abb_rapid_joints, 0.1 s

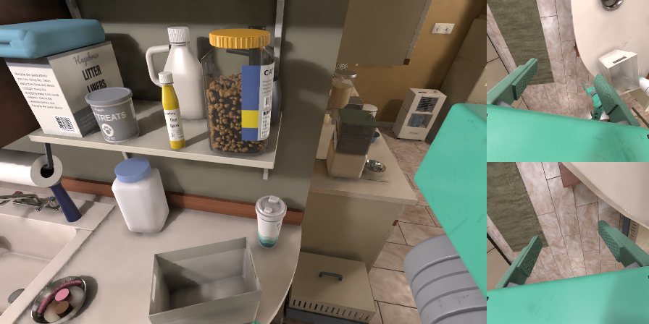R joints 2 -42 9 127 147 110 -39, 232 -232 -17, 7 5 -100, 3 -100 -5, 104. L joints -24 87 22 8 120 151 -58, 607 -43 479, 3 -6 -100, -35 -94 5, 104. Torso joints 596. Base. Head -79 36. Camera 217 -86 766, 15 -80 -58, -98 -19 0
T_ROB_R: MoveAbsJ [2.0,-41.6,8.8,127.5,147.5,110.2,-39.4], vmax, fine, tool0;
T_ROB_R: g_MoveTo 104.0;
T_ROB_L: MoveAbsJ [-23.8,86.8,21.8,8.0,120.3,150.6,-57.8], vmax, fine, tool0;
T_ROB_L: g_MoveTo 104.0;
Set_torso [595.8];
Set_base [0.0,0.0,0.0];
Set_head [-79.0,35.5];

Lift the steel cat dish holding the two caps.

T_ROB_R: MoveAbsJ [1.7,-41.6,8.8,127.4,147.6,110.2,-39.1], vmax, fine, tool0;
T_ROB_L: MoveAbsJ [-23.7,86.6,22.1,7.8,120.2,150.7,-57.9], vmax, fine, tool0;
Set_base [1.9,13.0,2.1];
